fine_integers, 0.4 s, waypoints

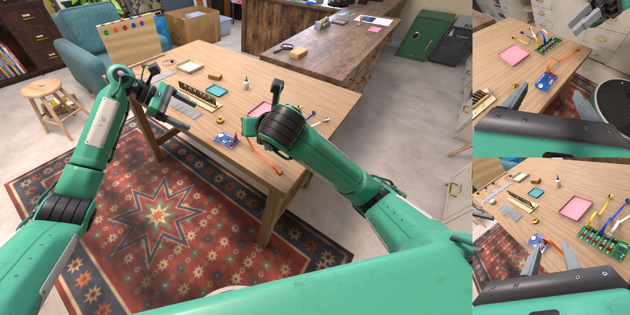R 575 -159 161, 79 1 -61, -4 -100 -7, 41. L 685 31 145, -13 -81 -57, -94 29 -20, 89. Camera 132 -15 542, 65 -13 -75, -19 -98 0
57480,-15899,16073,-27743,1085,-13709,4054,68476,3115,14474,12901,-19545,8963,8900

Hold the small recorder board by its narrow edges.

63083,-10873,8402,-29795,7376,-12762,4054,71018,-5609,5934,11975,-20656,5548,8900
